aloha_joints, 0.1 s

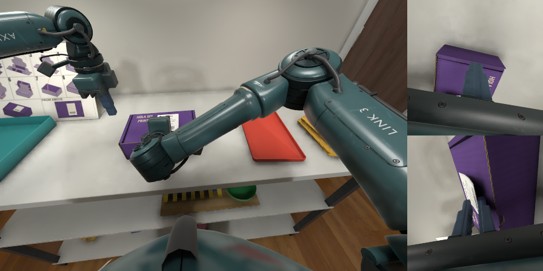R joints 101 0 -108 110 -147 94 26, 479 69 893, 91 3 -42, -42 0 -91, 11. L joints 115 39 -107 83 -72 91 -46, 525 226 943, 3 1 -100, 100 5 3, 0. Torso joints 256. Base. Head -6 42. Camera 112 -9 1191, 74 -8 -67, -10 -99 0
[2.013, 0.678, -1.867, 1.448, -1.262, 1.587, -0.800, 0.00, 1.766, 0.006, -1.891, 1.928, -2.566, 1.647, 0.454, 0.10, 0.256, 0.000, 0.000, 0.000, -0.104, 0.734]

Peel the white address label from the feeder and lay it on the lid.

[2.013, 0.678, -1.867, 1.448, -1.262, 1.587, -0.800, 0.00, 1.766, 0.007, -1.892, 1.930, -2.566, 1.648, 0.454, 0.11, 0.256, 0.000, 0.000, 0.000, -0.104, 0.734]
